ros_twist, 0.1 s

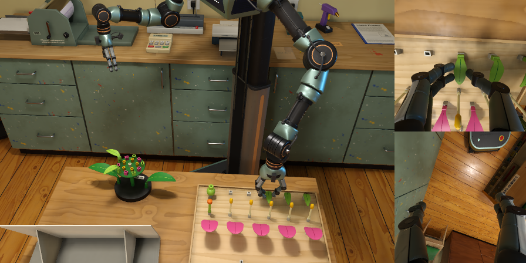R 481 -329 244, 0 0 -100, 0 100 0, 126, tips 0 -75 146, 12 74 147, -12 74 147. L 157 567 56, 0 0 -100, -85 52 0, 19, tips 0 19 146, 12 -18 147, -12 -17 147. Base. Camera 822 1311 1111, -35 -70 -62, -90 44 0

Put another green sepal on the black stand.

right_twist: {linear: {x: 0.000, y: 0.000, z: 0.000}, angular: {x: 0.00, y: 0.00, z: 0.00}}
right_gripper: {position: 0.126}
right_thumb: {thumb_x: 0.000, thumb_y: 0.000, thumb_z: 0.000}
right_index: {index_x: 0.000, index_y: 0.000, index_z: 0.000}
right_middle: {middle_x: 0.000, middle_y: 0.000, middle_z: 0.000}
left_twist: {linear: {x: 0.000, y: 0.003, z: 0.050}, angular: {x: 0.00, y: 0.00, z: 0.00}}
left_gripper: {position: 0.004}
left_thumb: {thumb_x: 0.000, thumb_y: 0.000, thumb_z: 0.000}
left_index: {index_x: 0.000, index_y: 0.000, index_z: 0.000}
left_middle: {middle_x: 0.000, middle_y: 0.000, middle_z: 0.000}
cmd_vel: {linear: {x: 0.000, y: 0.000}, angular: {z: 0.00}}
